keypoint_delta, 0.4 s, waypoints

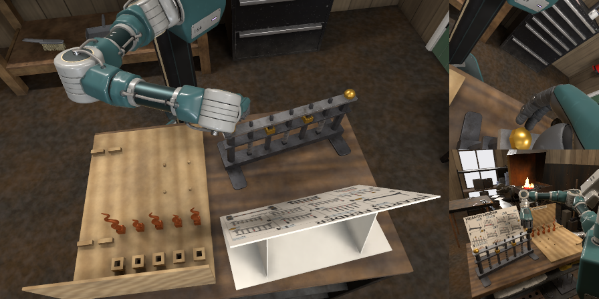R -9 626 458, 10 99 0, 10 -1 100, 35, tips 15 22 124, 23 71 125, 6 72 125, -10 41 65, -22 39 58. Base. Camera 823, -3 85 53, 100 4 0

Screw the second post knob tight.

R514498499475501495475501504t500500500i500500500m500500500r500499501l501500501 B500500500
